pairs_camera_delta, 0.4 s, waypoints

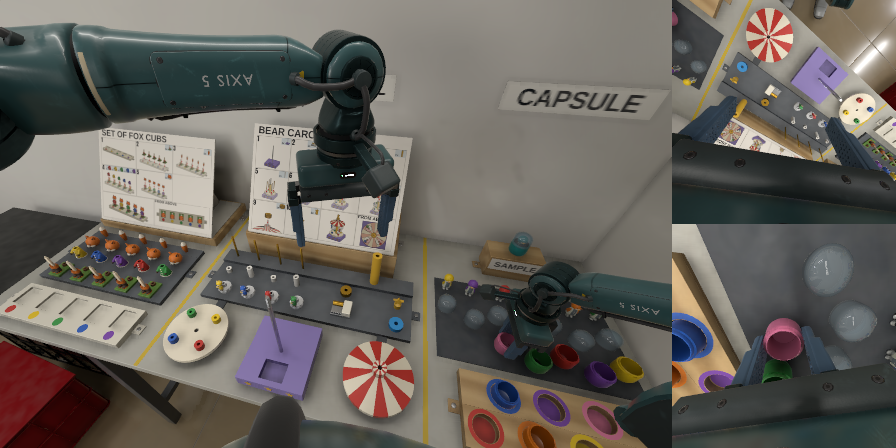R 383 264 620, 0 77 64, 24 -62 75, 43. L 9 11 404, 0 77 64, -98 11 -13, 110. Base. Head -10 40. Camera 629, 0 -77 -64

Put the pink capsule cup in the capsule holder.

R: position x=+1 y=-14 z=-13 rotation rx=+0.1 ry=+0.0 rz=+0.1 grip=-6 | base forward=-1 left=+0 turn_left=+0.0 | head pan=-0.1 tilt=+0.0
